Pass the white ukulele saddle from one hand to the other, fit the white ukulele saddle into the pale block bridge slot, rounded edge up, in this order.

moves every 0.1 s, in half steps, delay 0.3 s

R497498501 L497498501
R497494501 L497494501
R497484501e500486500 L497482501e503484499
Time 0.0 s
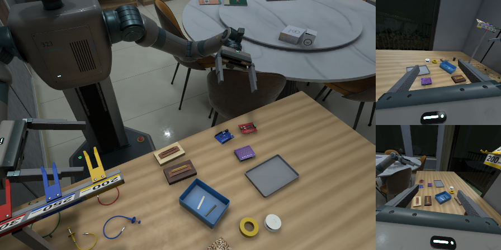C547 R438618340593528522522504403128e341671354 L547641425498520402406466495128e502674545

R497468501e500470500 L497466501e503468499
R497450501e500452500 L497448501e503452499
R496436501e503440497 L497434501e504440499
R496428501e504434495 L497428501e507436498
R497432501e503436497 L497432501e506436500
R497438501e501440498 L497438501e503440499
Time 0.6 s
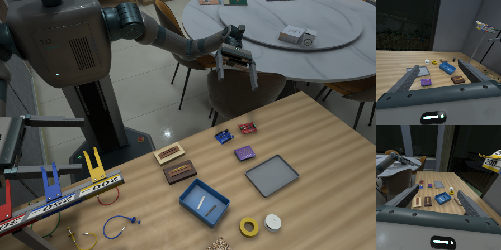C547 R438614340593528522522504403128e341667354 L547637425498520402406466495128e503671545

R497440501e500442500 L497438501e503442499
R497440501e500442500 L497440501e501442498
R497440501e500442500 L497440501e501442498
R497440501e502442501 L497440501e500442500
R497440501e502442501 L497440501e500442500
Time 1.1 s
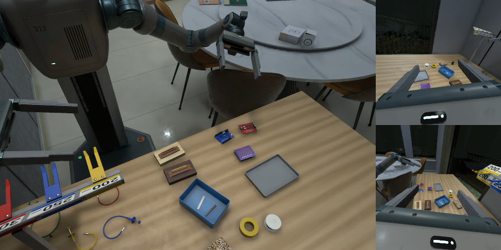C547 R438601340593528522522504403128e341655353 L547624425498520402406466495128e503658545

R497444501e501446503 L497442501e498444499
R495454503e497452508 L496452501e494448498
R495470503 L496468501e494464498
hold
R497494501
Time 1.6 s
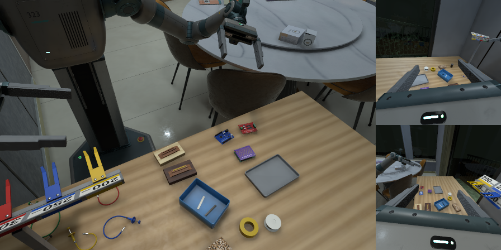C547 R438590340593528522522504403128e341643353 L547613425498520402406466495128e503647545

hold
hold
hold
hold
L489514482506494500500
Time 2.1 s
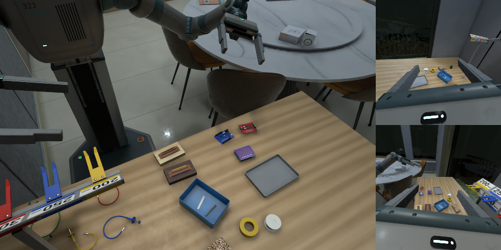C547 R438587340593528522522504403128e340639354 L547609425498520402406466495128e502643545

L483532461512488502493
L473554434520482504500
L468566418523478506489
L462576405528476505500
L459580400530474506490
L458582398532472506500
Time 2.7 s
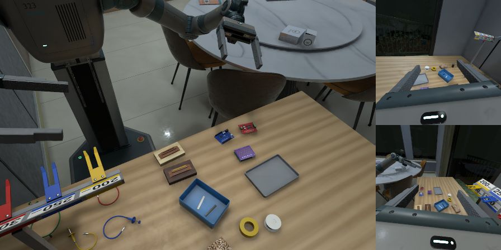C547 R438586340593528522522504403128e341639354 L545613420503525403407465488121e504641546

L459582400532470506491
L461580401532470506500
L460578403530470506491e558530344
L462576405530472506500e542540328
L459576407530472506490e520548317
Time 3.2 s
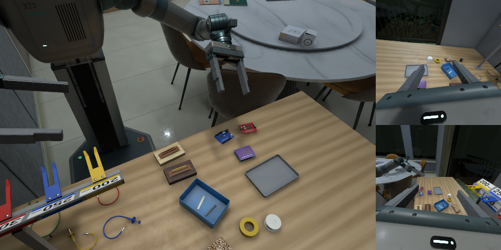C547 R438586340593528522522504403128e341639354 L538630400517544412413466466093e515639534

L460576405532472506500
L456578403532472506491
L455580401532472506500
L451580400532472506496e471524312
L451580400532472506500e487494323
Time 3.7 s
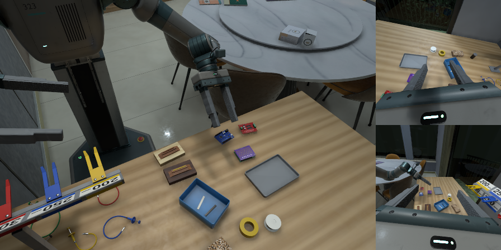C547 R438586340593528522522504403128e341639354 L531647381531562428423472442074e522647502

L452578402532472504500e498466333
L455576407532474506500e501450343
L455572412530474506500e497442349
L461566420528478505500e492440365
L464558429523480506500e487442380
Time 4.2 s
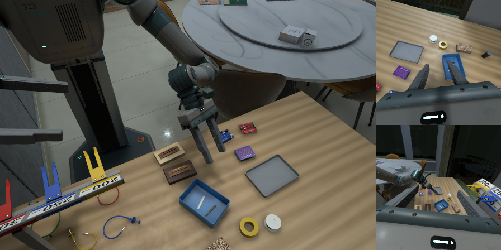C547 R438587340593528522522504403128e341639354 L522663361540577450438483424061e519651466

L473548443520484504500e486448401
L476536456513486504500e488456420
L484524472509490503500e493464443
L490512484e502470467
Le508476484
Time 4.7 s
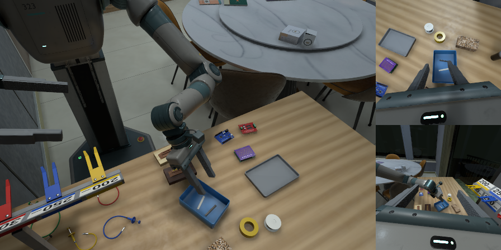C547 R438586340593528522522504403128e341639354 L515677345544586472451497413061e517640440

hold
Le510482495
hold
Le510482495
hold
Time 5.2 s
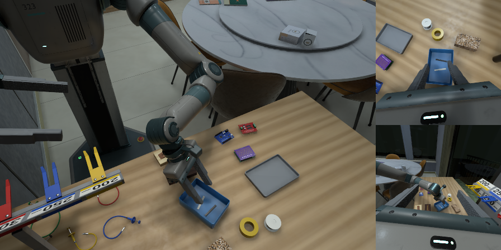C547 R438586340593528522522504403128e341639354 L513680341544587478455500411061e517634433

hold
hold
hold
hold
hold
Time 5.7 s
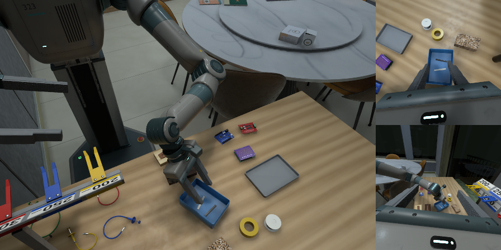C547 R438586340593528522522504403128e341639354 L513680341544587478455500411061e519631433

L497496503
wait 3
L497504501503500505500
L497510501505500510500e504486493
L496522501509500518500e507480492
L497530501510500520500e505482491
L497542501510500520500e498496493
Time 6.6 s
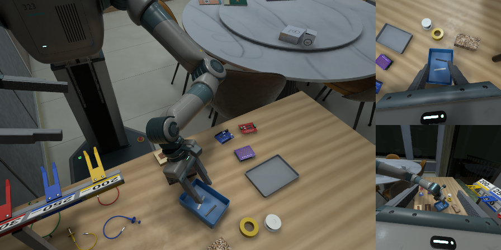C547 R438586340593528522522504403128e341639354 L513680341543588478455500411061e519631433

L497548501508500515500
L497550501505500510500
L497548501502500507500
L497540501
L499532502
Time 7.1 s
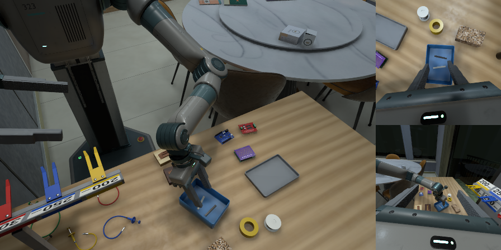C547 R438586340593528522522504403128e341639354 L513687341532593484455500411061e520629432

L499520502
L499508502500500500500
hold
hold
hold
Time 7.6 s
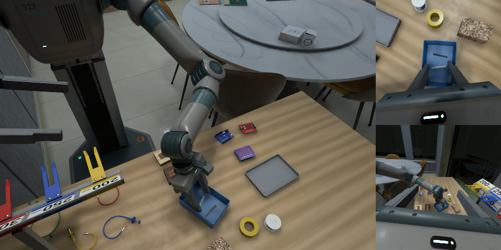C547 R438586340593528522522504403128e341639354 L513695341530594485455500411061e518632432

L499498502
L499502502
L499504502
L499506502
L497506501
L497506501
L497506501
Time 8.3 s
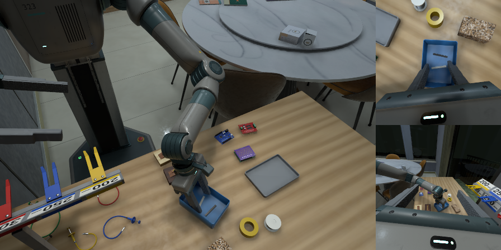C547 R438586340593528522522504403128e341639354 L513696341529594485455500411061e518632432

hold
L499504502
L499504502
L499506502
L497506501
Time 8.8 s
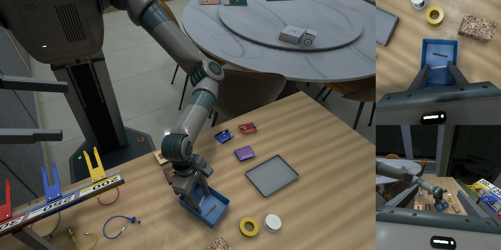C547 R438586340593528522522504403128e341639354 L513697341530594485455500411061e518633432

L497506501
L499498502
hold
hold
hold
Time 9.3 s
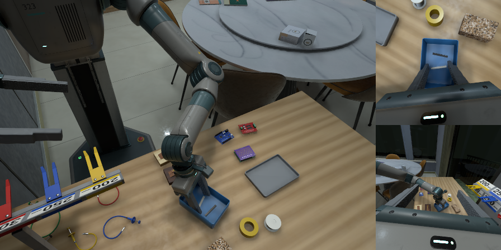C547 R437586340593528522522504403128e341639354 L513698341530594485455500411061e518633433

hold
hold
L497498501500500500478
hold
hold
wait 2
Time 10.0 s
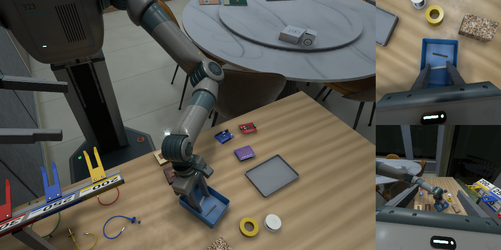C547 R438586340593528522522504403128e341639354 L513698341529594485455500411051e518633433

hold
R510512514491496503500 L499470502
R525528527483492507494 L499440502
R543546542472488510500 L494406506501498504500
R553558551467486512488 L486392516503496511500
R559566557460484514500 L467406536503494524500
R560572560457482515487 L451432553505492535500
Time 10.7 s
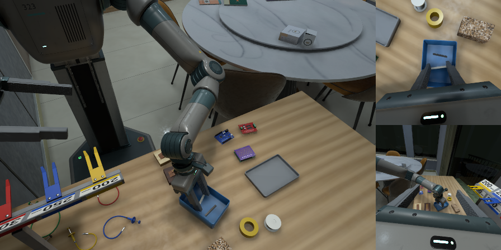C547 R440589342592531523525499403122e341639354 L513694341529594485455500411051e518632432

R555572558457482515500 L439456564506490544500
R546570557457482515488 L433468570507490549500
R535568554457482515500 L431472570507490549500
R527566551456480517487 L430474572507490551500
R518564548456480517500 L430474572507490551500
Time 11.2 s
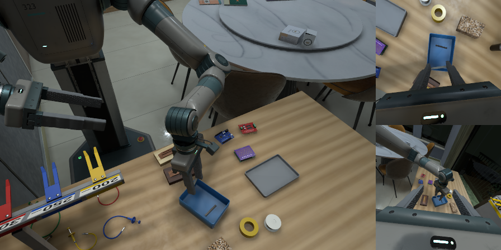C547 R451602353586546523536476410085e346640355 L505679349512599488460493409051e523628435

R512562546456480517488 L430474572507490551500
R509562543455482517500 L428474571508490551500
R509562543455482515487 L430472572508490551500
R507562542457482515500 L431470568507490549500
R507562542457480515488 L434470565506490546500
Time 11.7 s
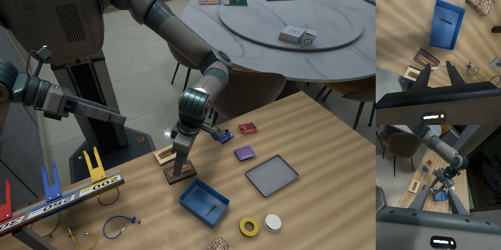C547 R457616362577561517551456426060e349639355 L492674362480597491470485406051e527631446

R507560542456480517500 L441472558505490542500
R507560542456480517487 L447476552506492538500
R507558542456482517500 L458480543505494531500
R508558540457482515494 L466484533504496527500
R508558540457482515500 L478488522
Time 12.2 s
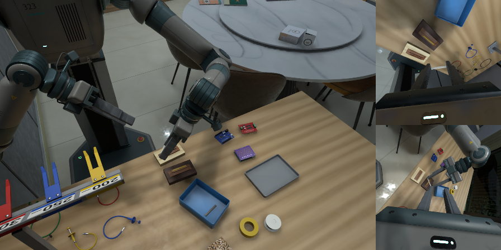C547 R459628370569572507564443449022e352638355 L480668375451587492482481404051e528636458

R508558540457482515500 L487492513501498509500
R510560541456480517500
R513562538456482517500
R518570533459482516500
R527576526464484513500
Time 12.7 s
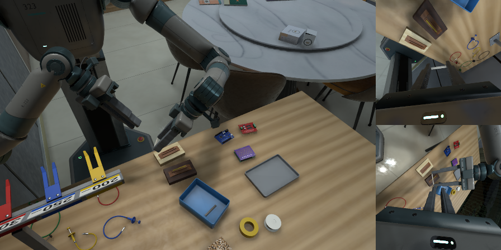C547 R461640378561579492576439475016e357637355 L475666380440579493487481403051e529638465

R532578511474488508500
R538572500
R532560492493498502500e504514512
R528546490
R517528493
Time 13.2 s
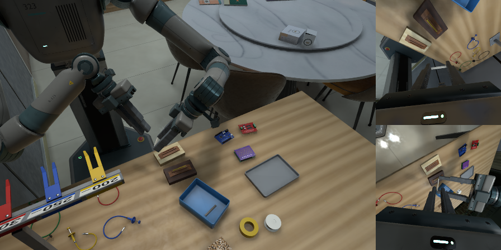C547 R466655383555581478583444498016e364637358 L475666380439579493487481403051e529638465

hold
hold
hold
hold
hold
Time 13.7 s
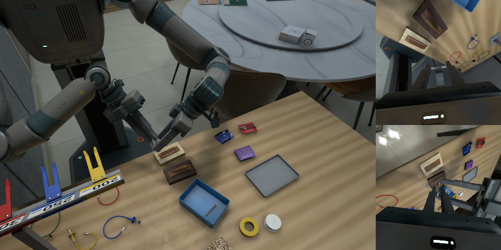C547 R471663382554581477583444500016e365640360 L474666380439579493487481403051e529638465

hold
hold
hold
R497496503
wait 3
R501502498
R505506497500498500497
R508508496
R507508498
R504506499500500500500
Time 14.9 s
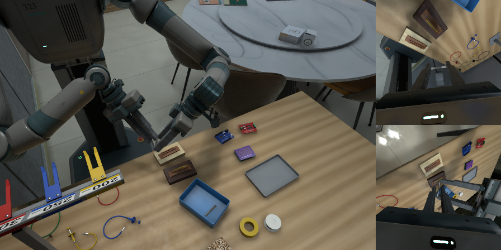C547 R471663382554581477583444500016e365640360 L474666380439579493487481403051e529638465

R503504499
R500502500
hold
hold
hold
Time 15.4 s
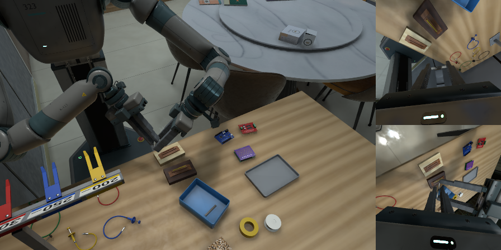C547 R473664381554581477583444500013e365640361 L474666380439579493487481403051e529638465

hold
R500500500
hold
R500500500500500500487
hold
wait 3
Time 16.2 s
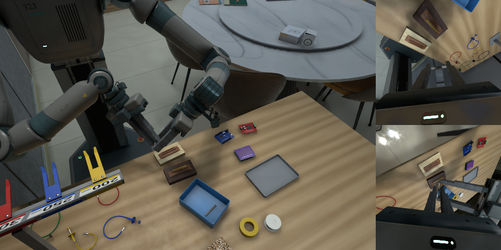C547 R473665381554581477583444500013e365640361 L474666380439579493487481403051e529638465

hold
L497498501500500500519
hold
hold
hold
R492490506502502501500 L506496500
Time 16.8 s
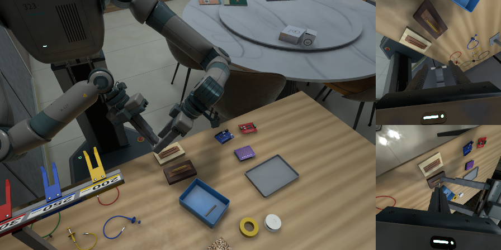C547 R473665381554581477583444500002e365640361 L475666380439579493487481403070e529638465

R483478513504506499500 L523490499
R481476519511514499500 L549488499
R490490524520522498500 L570492504
R500510525526530498500 L584498509
R511526525530536497500 L593506512e517482520
R517532525532540498500 L596508515e515482520
R517534525532540498500 L598512515
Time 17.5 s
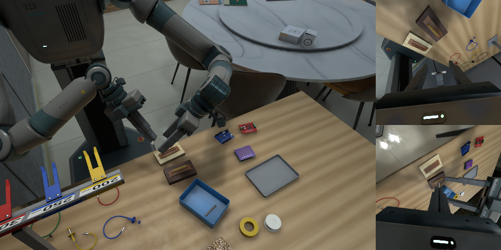C547 R471662383553582478583444492002e366641362 L480665380439579493487481403070e530636466

R517534525533540496500e519538551 L598510515
R517534527533540496500 L594512516
R519534525533540496500 L588510514
R519534525533540496500 L578508513
R519536525532538498500 L566506511
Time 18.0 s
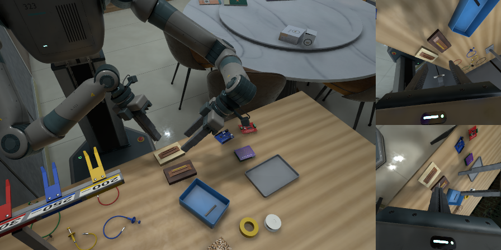C547 R474668388549586483576449460002e371649372 L500667382439579493487481403070e534632470

R519538525530538497500 L552504509
R518542523527536501500 L538502506
R517546520524534504500e519522546
R511552516516526508500
R508554509509518511500
